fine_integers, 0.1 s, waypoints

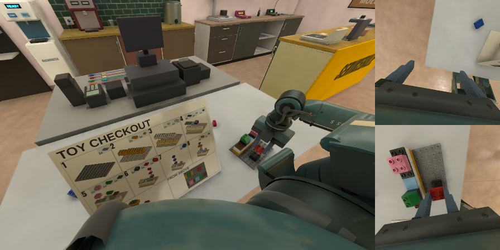R 228 -434 82, 0 0 -100, -98 -19 0, 31. L 261 400 247, 0 0 -100, 0 -100 0, 110. Base. Head -29 45. Camera 101 -39 503, 62 -34 -70, -48 -88 0
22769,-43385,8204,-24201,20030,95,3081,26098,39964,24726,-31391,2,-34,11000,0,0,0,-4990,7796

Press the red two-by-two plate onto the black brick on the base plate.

22737,-43410,4759,-24132,20089,43,40,26094,39981,24794,-31418,-1,1,11000,-19,-1,2,-4971,7794
